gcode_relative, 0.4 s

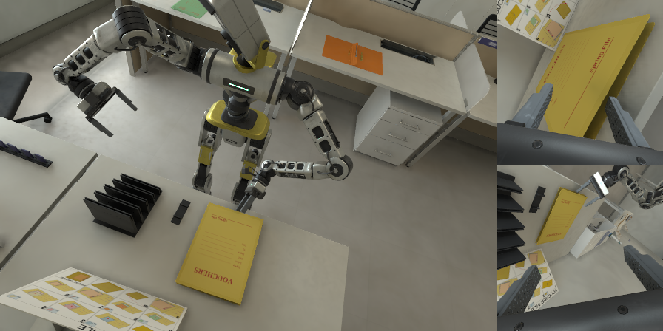R 369 -317 334, 16 87 -46, -69 43 58, 110. L 380 156 53, 90 -26 -35, -41 -24 -88, 70. Base. Camera 910 161 1064, -59 -3 -80, -29 94 17

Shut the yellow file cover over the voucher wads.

T2 G91 G1 X-43.2 Y6.9 Z23.1 A0.0 B0.0 C0.0 S109.7
